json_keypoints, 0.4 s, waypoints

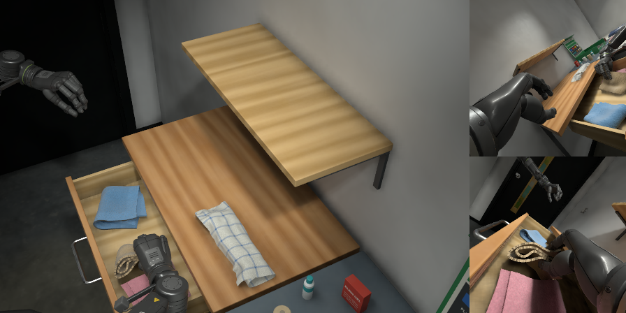R 485 -114 733, 3 61 -79, 3 79 61, 7, tips 20 32 125, 24 55 127, 7 54 126, -10 43 56, -22 42 51. L 459 276 920, 43 -52 -74, -48 56 -67, 26, tips 15 -26 124, 24 -67 125, 6 -67 125, -10 -40 66, -22 -39 59. Base. Camera 348 -911 1771, 32 66 -68, 89 -45 -1
{"right": {"points": [481.6, -187.6, 827.5, 484.8, -124.8, 724.5, 485.7, -103.5, 741.0], "thumb": [20.3, 32.1, 125.4], "index": [24.5, 54.6, 127.0], "middle": [7.0, 53.5, 125.5], "ring": [-9.9, 42.6, 55.6], "little": [-22.1, 41.8, 50.8]}, "left": {"points": [407.6, 338.2, 1009.2, 448.0, 289.3, 904.8, 470.3, 263.4, 935.8], "thumb": [15.0, -26.0, 124.4], "index": [23.8, -67.2, 125.3], "middle": [6.2, -67.1, 124.9], "ring": [-10.1, -40.3, 65.7], "little": [-21.6, -39.1, 59.3]}, "base": [0.0, 0.0, 0.000]}

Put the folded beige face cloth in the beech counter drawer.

{"right": {"points": [482.7, -177.8, 820.3, 485.3, -116.9, 716.3, 486.0, -100.3, 728.1], "thumb": [17.3, 55.2, 117.4], "index": [21.0, 41.3, 122.0], "middle": [5.4, 43.7, 120.7], "ring": [-9.9, 42.4, 55.8], "little": [-21.7, 41.8, 50.8]}, "left": {"points": [407.7, 338.5, 1009.1, 448.1, 289.4, 904.7, 470.4, 263.6, 935.6], "thumb": [15.0, -26.0, 124.2], "index": [23.9, -67.1, 125.3], "ring": [-10.2, -40.2, 65.7], "little": [-21.1, -39.0, 58.5]}}
